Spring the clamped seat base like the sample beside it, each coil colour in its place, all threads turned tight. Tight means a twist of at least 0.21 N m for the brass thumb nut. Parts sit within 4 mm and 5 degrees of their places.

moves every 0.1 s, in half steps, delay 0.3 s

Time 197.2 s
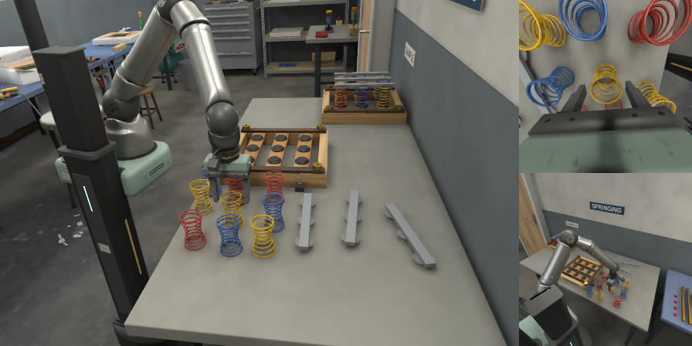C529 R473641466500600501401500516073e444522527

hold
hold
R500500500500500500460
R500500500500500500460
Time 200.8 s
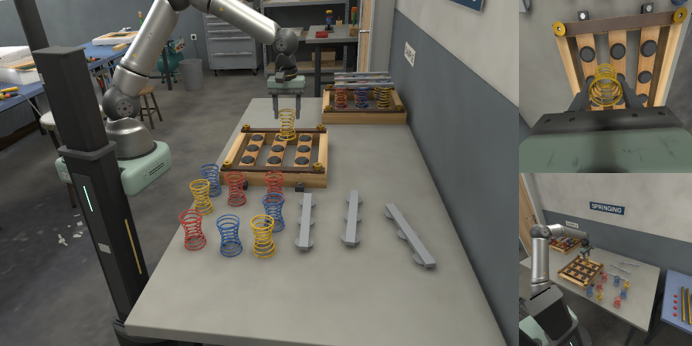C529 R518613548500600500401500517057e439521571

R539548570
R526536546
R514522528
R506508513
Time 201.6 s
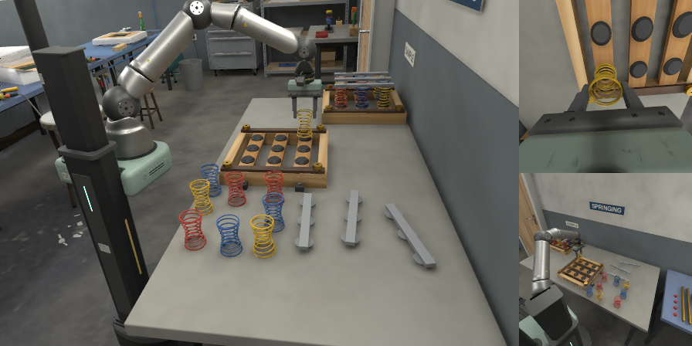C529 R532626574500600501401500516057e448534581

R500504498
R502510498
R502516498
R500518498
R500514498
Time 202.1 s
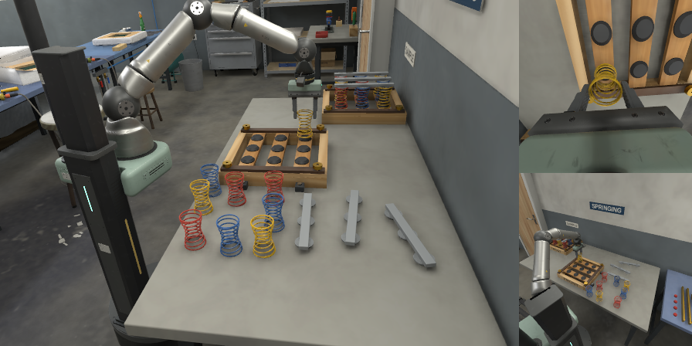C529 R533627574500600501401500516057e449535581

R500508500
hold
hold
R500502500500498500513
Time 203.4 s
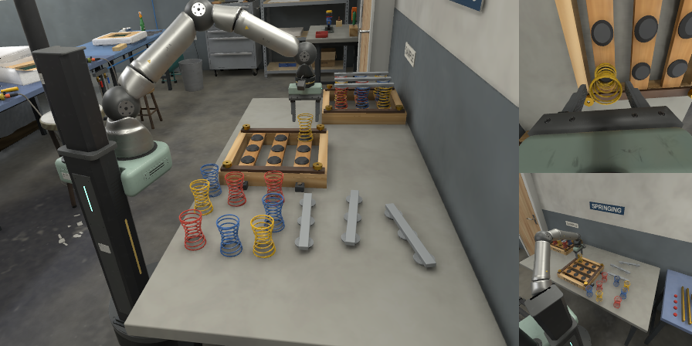C529 R533627574500600501401500515070e448534581

R422492438500468500503
R415498429500460500500
R410498425500458502500
R408500424500456502500
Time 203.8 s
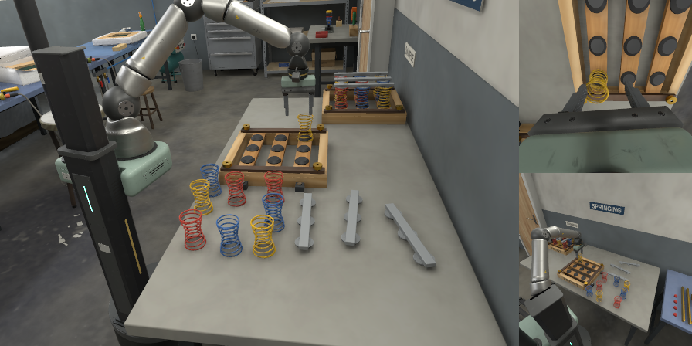C529 R522620565500600501400500501070e439522575

R410500425500456500500
R409498427500458500500
R409500427498458502500
R410500425498456502500
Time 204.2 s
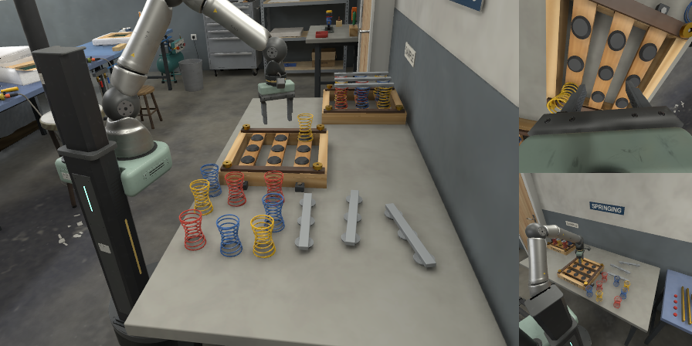C529 R502620549500600501405500469073e426511563

R412502425500456500500
R409508427500458500500
R411524427500458502500
R413544429500458502500
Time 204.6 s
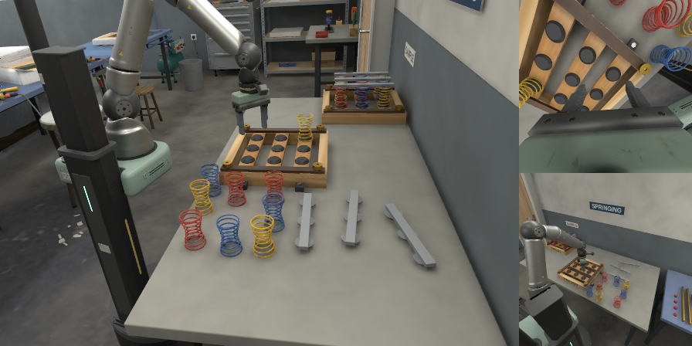C529 R482620533500600500420500439073e413504552

R422554434498462500500
R433550444498466500500
R449540458500474502500
R467528473500482502500
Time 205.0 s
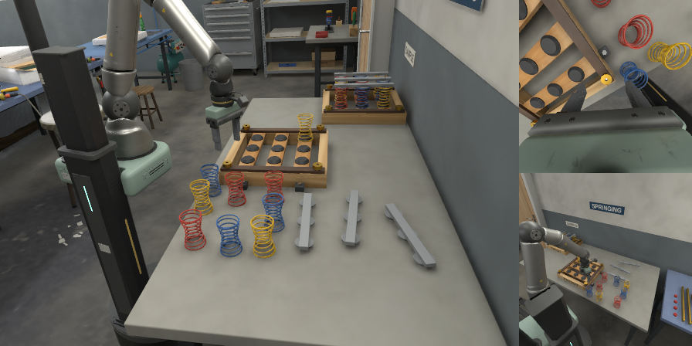C529 R463627517500600501443500418073e409502545

R482514485
R493504495
R500500500500500500500
hold
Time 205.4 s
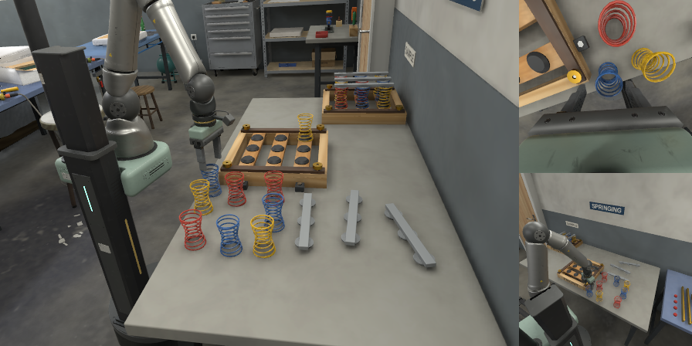C529 R453635509499600500458500409073e412503542

R500500500
R500504500
R500508500
R500510500500498500500
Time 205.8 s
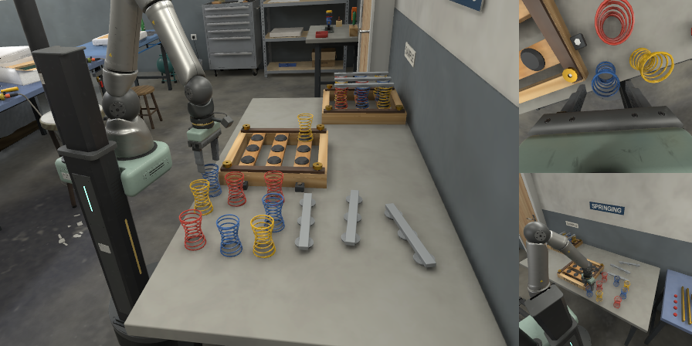C529 R453635509500600500459500409073e412503542

R500510500
R502512500
R502512500
R500510500
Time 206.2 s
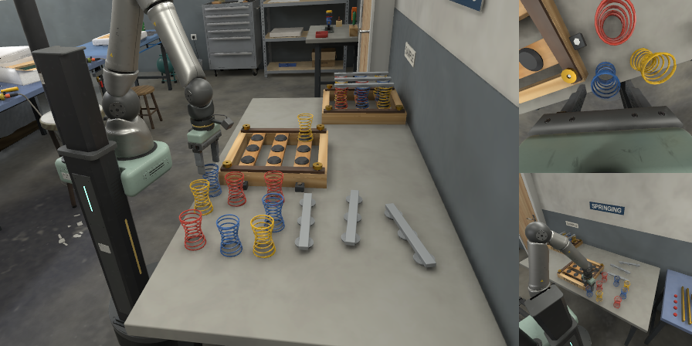C529 R453637509500600500459500409073e414504542

R498510500
R500512500
R500512500
R500510500
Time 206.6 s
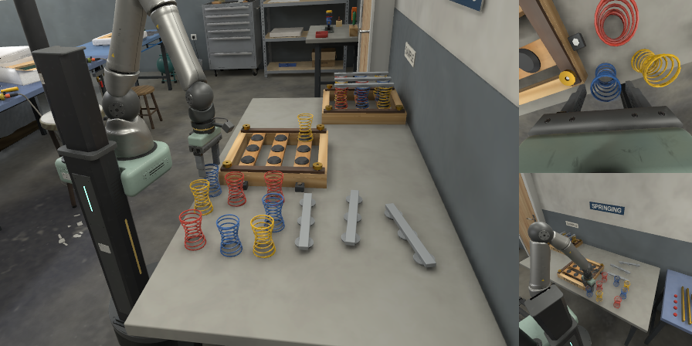C529 R453639509500600500459500409073e416505542

R500510500
R500508500
R500504500
hold
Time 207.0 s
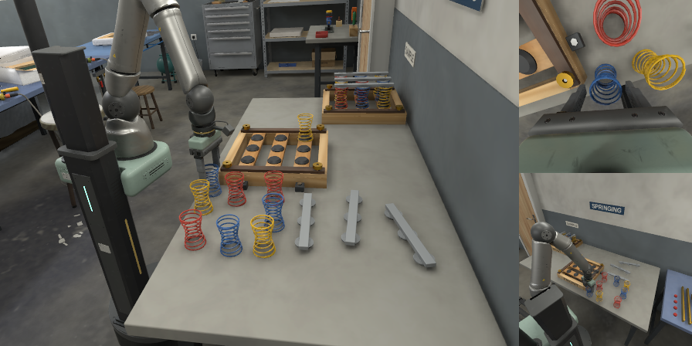C529 R453642509500600500459500409073e419506541

hold
R500500500500500498460
R500500500500500498460
R500500500500500500460
R500500500500500500490
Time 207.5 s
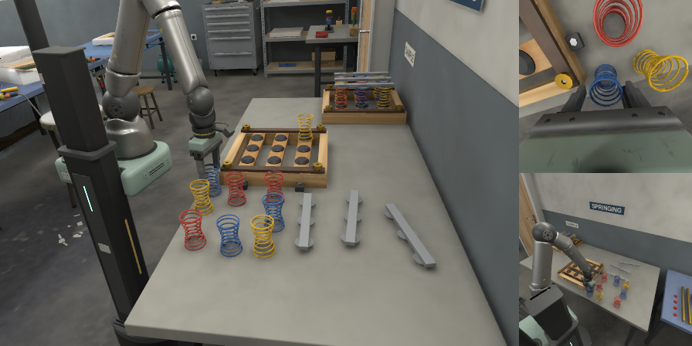C529 R453642509500600500459500409071e419506541

R500500500500500500490
R500500500500500500490
hold
hold
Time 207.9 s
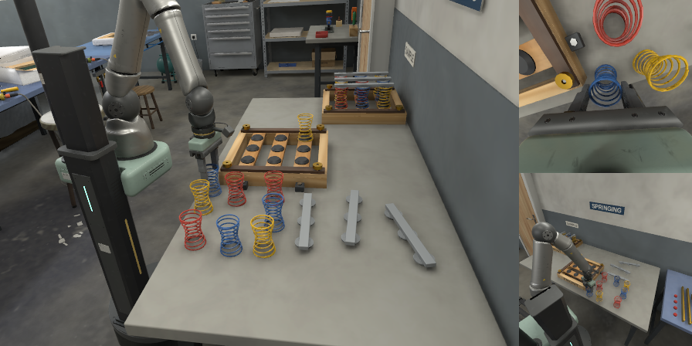C529 R453642509500600500459500409057e419506541

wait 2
R500486500
R500466500
R503438505
R512416514
R528408532
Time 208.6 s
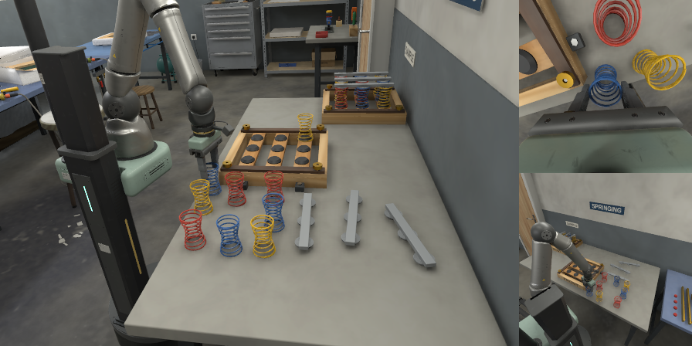C529 R453639509500600500459501409057e416504542

R545414553
R562440573
R573466587
R580486594500500500500
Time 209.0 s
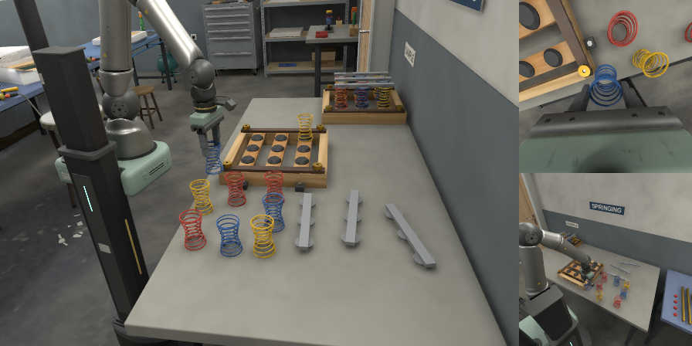C529 R459620515500600500459500409057e398500543

R577498596
R577502596
R579500596
R580500594
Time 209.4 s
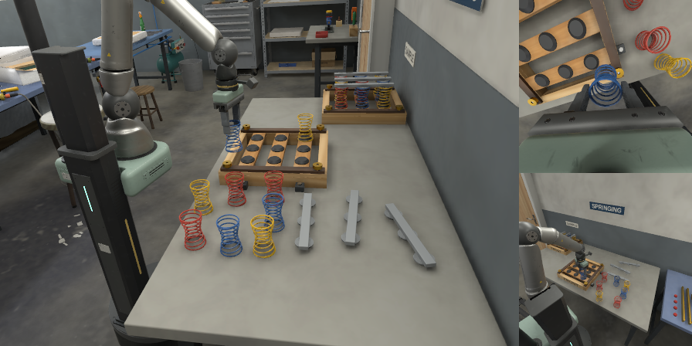C529 R475615535500600500459500409057e405501549

R578502592
R578510594
R576520592
R567534580
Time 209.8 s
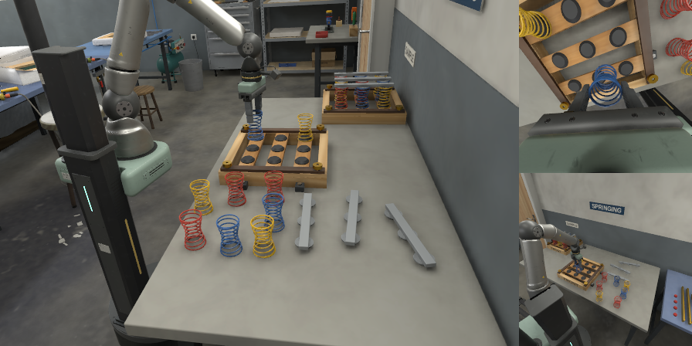C529 R493615556500600500459500409057e418506559

R554544564
R536538544
R523524525
R510508512
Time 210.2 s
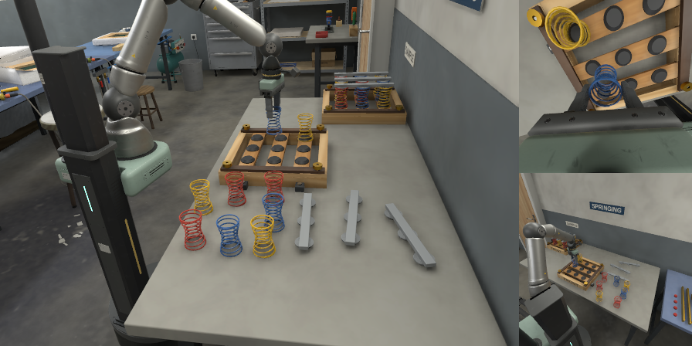C529 R507622574500600500459500409057e431515570

hold
hold
hold
R500506500
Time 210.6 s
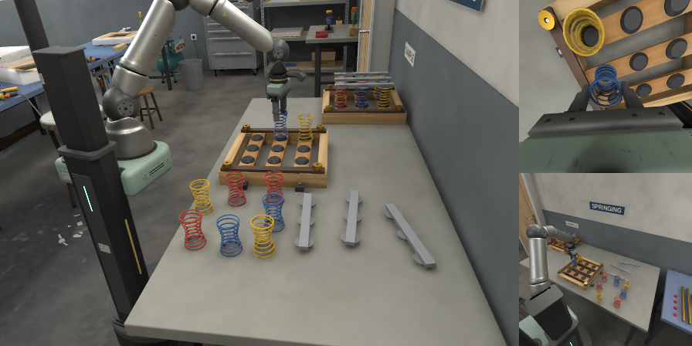C529 R510625578500600500459500409057e434518572

R500512498
R500516498
R500516500
R500512500
R500508500
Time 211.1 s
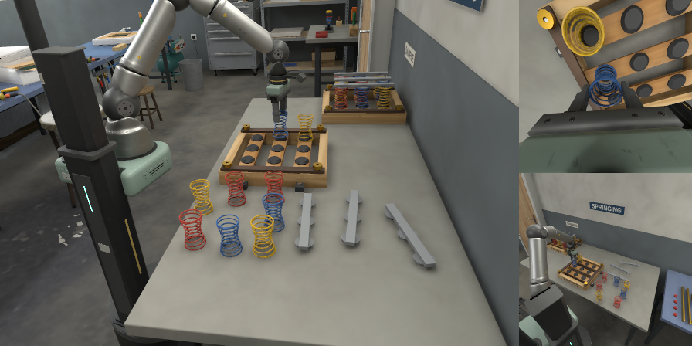C529 R510627577500600500459500409057e435519572

hold
hold
R500502500500500502513
hold
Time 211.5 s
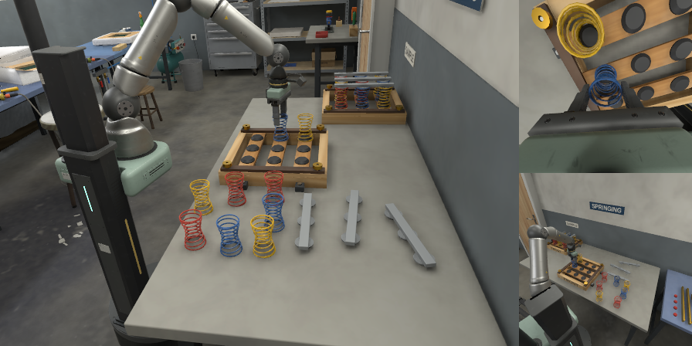C529 R510630577500600500459500409057e436519573

R498502500500500500500
hold
R500498500
R502486500
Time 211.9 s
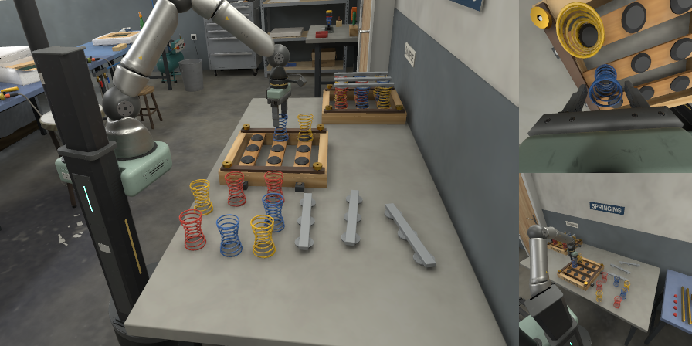C529 R510630577500600500459500409070e436520573

R499472496
R492458483
R485454466
R472468438
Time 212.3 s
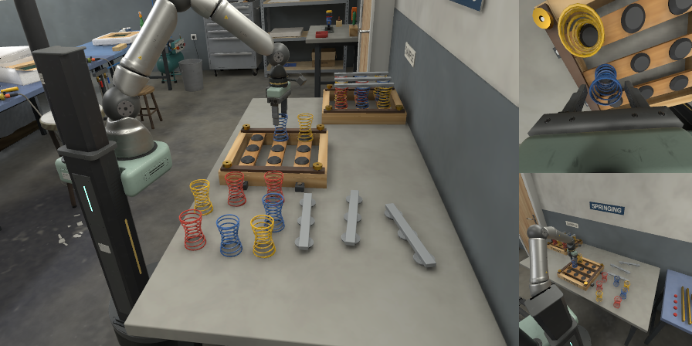C529 R510627577500600500459500409070e435518572

R462486414500500500503
R458496399
R452498394
R453500392
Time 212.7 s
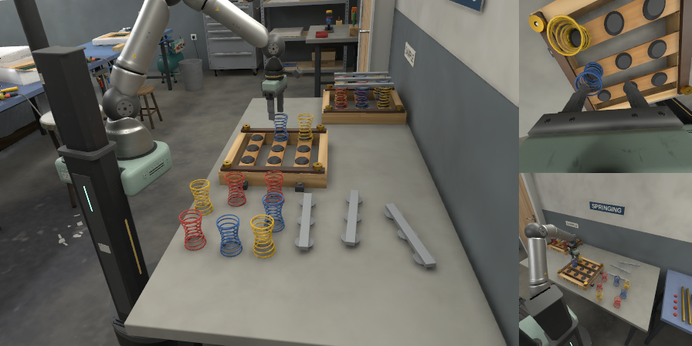C529 R505620564500600500459500409071e428512565

R453500392
R453500392
R451500392
R453504392
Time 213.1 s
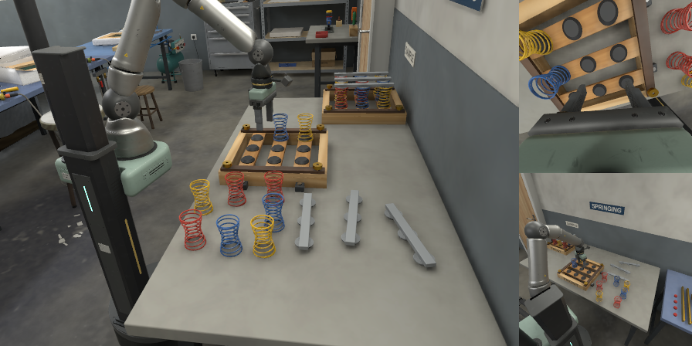C529 R494620541500600500459500409073e422508555

R453514392
R454534395
R456550399
R460554412
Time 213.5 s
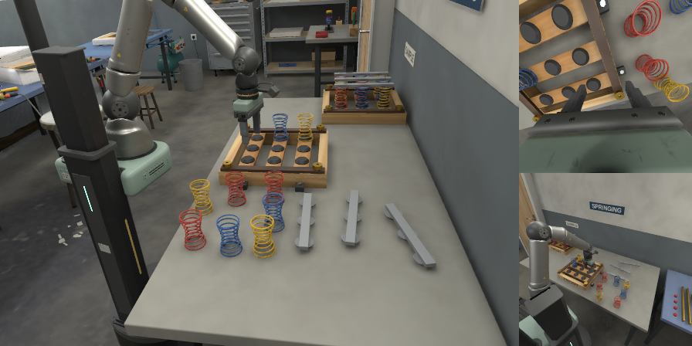C529 R483621517500600500459500409073e420506547

R468548427
R479536451
R486520472
R494508487
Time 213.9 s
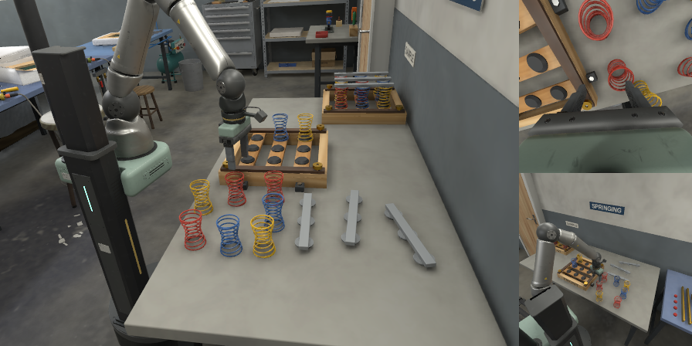C529 R475632497500600500459500409073e427509539

hold
hold
hold
hold
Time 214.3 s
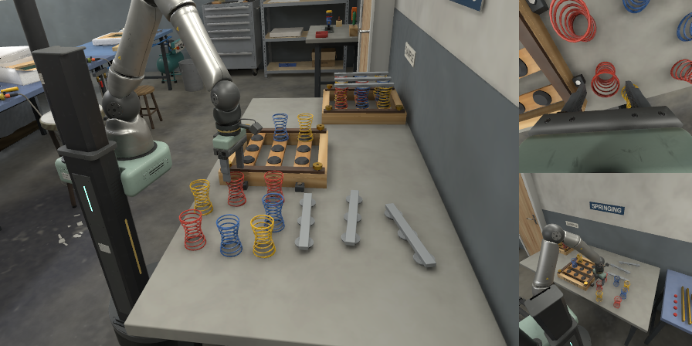C529 R473635493500600500459500409073e429511537

R500504500500502500500
R498510502
R498512502
R500510500
R500510500
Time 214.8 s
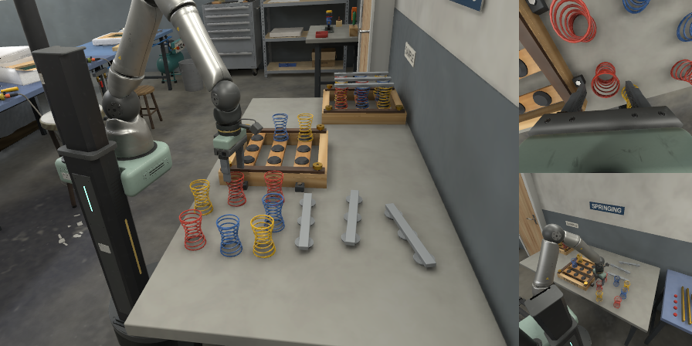C529 R473635493500600500459500409073e429511537

R500512500
R500512500
R500510500
R500510500
